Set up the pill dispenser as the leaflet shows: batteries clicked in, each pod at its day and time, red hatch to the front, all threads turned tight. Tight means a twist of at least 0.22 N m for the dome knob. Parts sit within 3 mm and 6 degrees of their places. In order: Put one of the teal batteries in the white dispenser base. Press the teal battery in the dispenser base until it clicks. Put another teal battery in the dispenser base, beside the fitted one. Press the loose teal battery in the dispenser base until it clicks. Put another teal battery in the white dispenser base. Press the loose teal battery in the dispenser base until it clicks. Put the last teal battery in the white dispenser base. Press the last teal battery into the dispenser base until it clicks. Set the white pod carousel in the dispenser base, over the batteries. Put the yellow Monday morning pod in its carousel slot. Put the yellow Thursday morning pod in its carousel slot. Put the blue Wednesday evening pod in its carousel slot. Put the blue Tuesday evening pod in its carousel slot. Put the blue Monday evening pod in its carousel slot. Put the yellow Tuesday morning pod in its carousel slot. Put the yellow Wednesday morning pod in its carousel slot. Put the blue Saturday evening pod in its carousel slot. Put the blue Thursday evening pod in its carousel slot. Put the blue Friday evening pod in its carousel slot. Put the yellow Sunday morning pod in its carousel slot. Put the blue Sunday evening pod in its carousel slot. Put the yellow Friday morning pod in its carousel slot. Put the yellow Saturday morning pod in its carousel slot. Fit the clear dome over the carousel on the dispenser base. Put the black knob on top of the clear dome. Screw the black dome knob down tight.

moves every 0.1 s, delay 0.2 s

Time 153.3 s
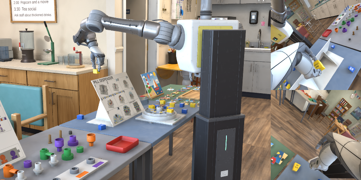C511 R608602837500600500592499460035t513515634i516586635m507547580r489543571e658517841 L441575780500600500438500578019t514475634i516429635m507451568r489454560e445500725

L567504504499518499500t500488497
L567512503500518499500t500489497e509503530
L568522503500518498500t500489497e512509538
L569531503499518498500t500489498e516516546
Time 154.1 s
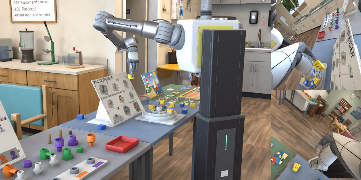C511 R609602837500600500592500460035t513515634i516586635m507547580r489543571e658517841 L499589783499600499488501599019t514475634i516429635m507451568r489454560e456506753

L568553503501518499500t500488498
L565550502501517499500t500489498
L555545501501514499500t500489498e550536537
L542538500501511499500t500488498
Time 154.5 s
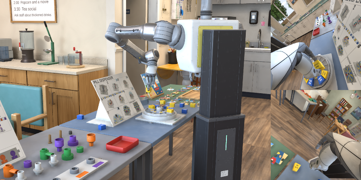C511 R609602837500600500592500460035t513515634i516586635m507547580r489543571e658516841 L524609785499600499512501599019t514475634i516429635m507451568r489454560e471519770

L524527500501507499500t500488498
L509518499t500488497
Lt500488497
L499502499t500488497
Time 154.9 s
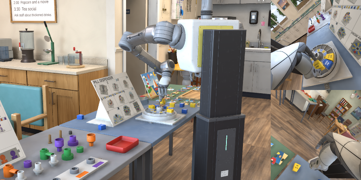C511 R609602837500600500592500460035t513515634i516586635m507547580r489543571e658516841 L543627785499600499528501596019t514475634i516429635m507451568r489454560e489534782

Lt500489498
Lt500489498
Lt500489498
Lt500489498
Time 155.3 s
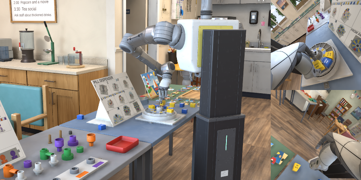C511 R609602837500600500592500460035t513515634i516586635m507547580r489543571e658516841 L543628785499600500528501596019t514475634i516429635m507451568r489454560e489534782

Lt500488498
Lt500488498i502510498
Lt500488498
Lt500489497
Lt499489497
Lt499490497i501511497
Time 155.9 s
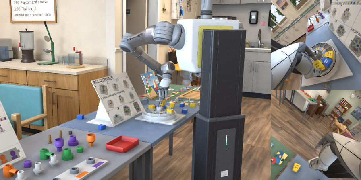C511 R609602837500600500592500460035t513515634i516586635m507547580r489543571e658516841 L543628785500600500528500596018t514474634i517428636m507451568r489454560e489534782

L499500498t499490498
L498500498t499490498
Lt499489498
L499500499t500489498
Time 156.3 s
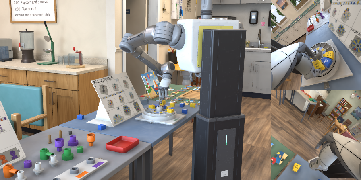C511 R609602837500600500592500460035t513515634i516586635m507547580r489543571e658516841 L542628785500600500528500596019t514475634i516429635m507451568r489454560e489534782

Lt500489498
Lt500489498
Lt500489498
L501501498501499499500t500489498
L501504498501498499500t500489498
L500508498t500489497
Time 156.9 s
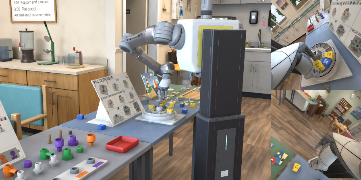C511 R609602837500600500592500460035t513515634i516586635m507547580r489543571e658516841 L542628785500600500528500596019t514475634i516429635m507451568r489454560e488534782

L500511498t500489497
L500511498t499489498
L500509499t499489498
L500507499t499489498
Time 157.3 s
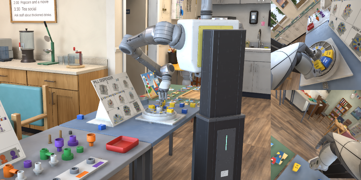C511 R609602837500600500592500460035t513515634i516586635m507547580r489543571e658516841 L543632785500600500527500596019t514475633i516429635m507451568r489454560e489537781

L500504499t499489498
Lt499489498
Lt499489498
Lt499489498
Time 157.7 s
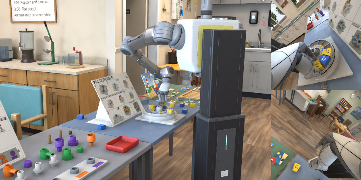C511 R609602837500600500592500460035t513515634i516586635m507547580r489543571e658516841 L543635785500600500527500596019t514475634i516429635m507451568r489454560e489539781

Lt499489498
Lt499489497
Lt499489497
Lt499489497
Lt499489498
Lt500494499i501506499
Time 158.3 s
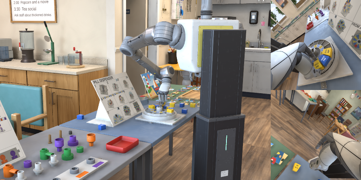C511 R609602837500600500592500460035t513515634i516586635m507547580r489543571e658516841 L543635785500600500527500596019t514475633i516429635m507451568r489454560e489539781

Lt500499500i500501500
L500499499499500501500t500501500i500499500
hold
Lt500501500i500499500
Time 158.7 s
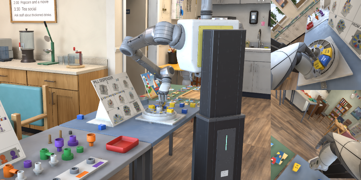C511 R609602837500600500592500460035t513515634i516586635m507547580r489543571e658516841 L542635785500600500527500596020t514476634i516428636m507451568r489454560e489539781

Lt500501500i500499500
L499497499t499504500i500495500
L499492499t499508500i500490500m500501505r500502505
L499483498t498509500i500488500m500501506r500503507
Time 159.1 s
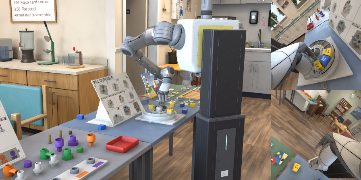C511 R609602837500600500592500460035t513515634i516586635m507547580r489543571e658516841 L543635785499600499527501596022t514477634i516426636m507451568r489454560e490539782

L499472498t499506500m500500506r500503507
L492462497t500502500m499500507r500501506
L477455495500501500500m499500506r500500504
L459449492500502500500m500501505
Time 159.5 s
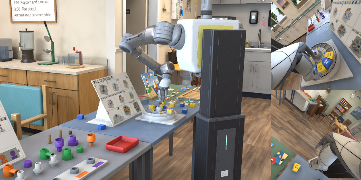C511 R609602837500600500592500460035t513515634i516586635m507547580r489543571e658516841 L542626785500600500527500596036t513486634i516414636m507452574r489457567e488534782

L444445488500502500500r500500502
L435443486499503500500r500500501
L433444486499503500500
L433446486499503501500e463455447
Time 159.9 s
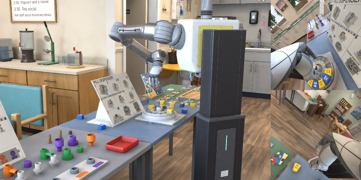C511 R609602837500600499592500460035t513515634i516586635m507547580r489543571e658516841 L520601781500600501530499595036t513485634i516414635m507453580r489457571e468511768

L434450486499504501500e470458445
L434457487499504501500e476467446
L433465487499503501500e480476447
L433475486499503501500
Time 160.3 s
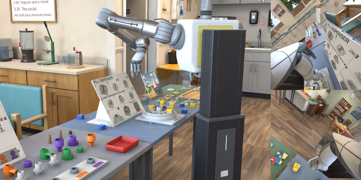C511 R609602837500600500592500460035t513515634i516586635m507547580r489543571e658517841 L492580776501600501535499594036t513485634i516414635m507453580r489457571e453494743

L433487486499503502500
L433495487499504502500
L434498487499504502500
L434501486500503501500e495499473
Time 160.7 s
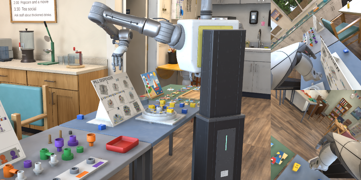C511 R609602837500600500592500460035t513515634i516586635m507547580r489543571e658516841 L463574771501600500540499592036t513485634i516414635m507453580r489457571e447489723

L433505486500503501500
L433512486500504502500
L434522486500504502500
L439532487500503502500
